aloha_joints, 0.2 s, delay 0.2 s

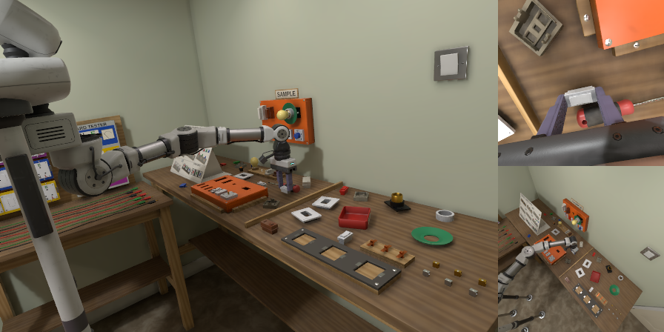R joints -20 94 101 49 80 84 -25, 923 -51 42, 0 1 -100, 7 100 1, 45. Torso joints 647. Base. Camera 132 -922 465, 56 78 -26, 79 -60 -13
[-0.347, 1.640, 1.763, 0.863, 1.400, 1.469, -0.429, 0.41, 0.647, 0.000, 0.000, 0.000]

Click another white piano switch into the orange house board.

[-0.576, 1.747, 1.705, 1.131, 1.354, 1.525, -0.395, 0.30, 0.647, 0.000, 0.000, 0.000]
